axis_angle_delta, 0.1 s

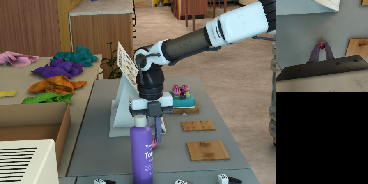R 712 6 28, 0 0 -100, -100 4 0, 20. Base. Camera 1008 1079 497, -23 -93 -29, -97 25 -4

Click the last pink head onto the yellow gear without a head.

position: -2.9 -1.6 1.6; rotation: 0.00 0.00 -1.00 1.0; gripper: 1.1
base: 0.0 0.0 0.0
